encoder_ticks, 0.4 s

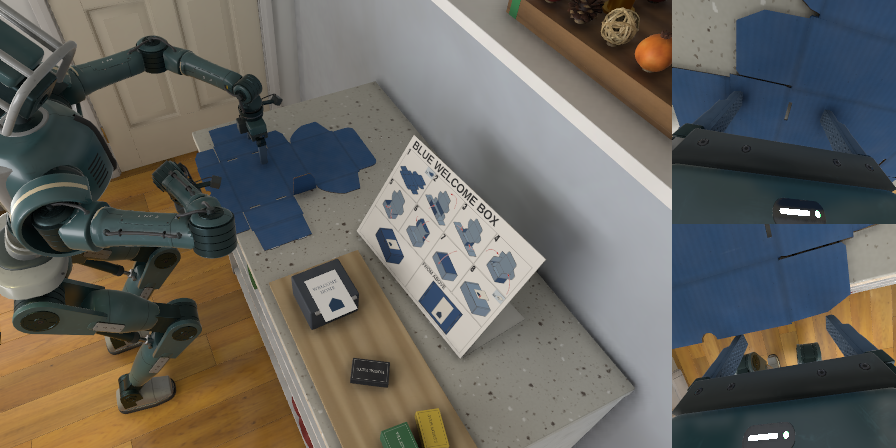R joints 94 34 -112 135 58 -79 107, 343 -99 -7, 34 1 -94, 1 -100 -1, 110. L joints 86 23 -92 75 -93 85 -127, 541 105 15, 1 0 -100, 0 -100 0, 110. Torso joints 251. Base. Camera 267 -1087 1093, 26 59 -77, 91 -41 0
3116,2429,771,3588,2705,1154,3269,110,3029,2307,998,2903,994,3018,599,110,251,0,0,2048

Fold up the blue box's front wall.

3139,2441,796,3571,2753,1157,3228,110,3018,2303,990,2896,989,3010,596,110,250,0,0,2048
